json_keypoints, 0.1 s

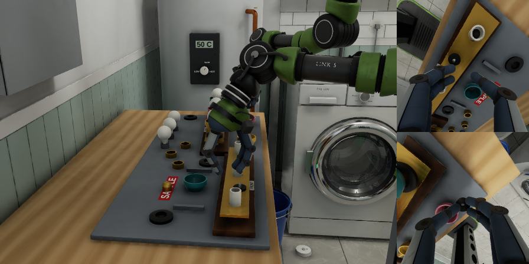R 374 -495 78, 0 0 -100, -65 -76 0, 10, tips 0 -14 145, 12 13 147, -12 14 147. L 414 162 107, 0 0 -100, 88 47 0, 28, tips 0 23 146, 12 -22 146, -12 -22 147. Base. Camera 373 971 470, 12 -94 -33, -99 -13 -1
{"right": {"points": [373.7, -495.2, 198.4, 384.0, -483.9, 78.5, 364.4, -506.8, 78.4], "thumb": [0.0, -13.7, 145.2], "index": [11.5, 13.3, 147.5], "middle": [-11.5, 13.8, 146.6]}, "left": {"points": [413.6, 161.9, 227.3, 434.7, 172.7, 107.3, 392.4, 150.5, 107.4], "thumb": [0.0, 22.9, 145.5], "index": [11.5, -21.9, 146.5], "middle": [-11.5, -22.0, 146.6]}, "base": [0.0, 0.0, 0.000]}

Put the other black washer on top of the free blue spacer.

{"right": {"points": [376.6, -439.6, 223.5, 382.3, -432.0, 103.5, 369.5, -447.4, 103.6], "thumb": [0.0, -4.2, 141.5], "index": [11.5, 3.2, 143.8], "middle": [-11.5, 5.5, 143.7]}, "left": {"points": [457.6, 156.6, 263.8, 477.3, 169.5, 143.7, 437.4, 143.3, 143.9], "thumb": [0.0, 23.6, 145.7], "index": [11.5, -22.1, 146.4], "middle": [-11.5, -22.7, 146.5]}, "base": [-0.1, -0.1, 0.000]}
